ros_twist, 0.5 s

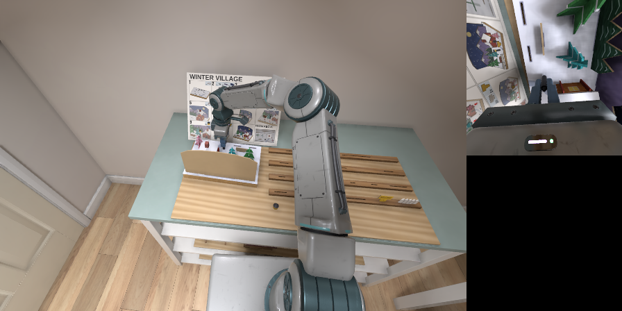R 630 227 873, 0 0 -100, -99 12 0, 11. Base. Camera 1 154 1543, 64 3 -77, 5 -100 0

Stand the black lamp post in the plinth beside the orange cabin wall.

twist: {linear: {x: 0.000, y: 0.000, z: -0.001}, angular: {x: 0.00, y: 0.00, z: 0.00}}
gripper: {position: 0.028}
cmd_vel: {linear: {x: 0.000, y: 0.000}, angular: {z: 0.000}}
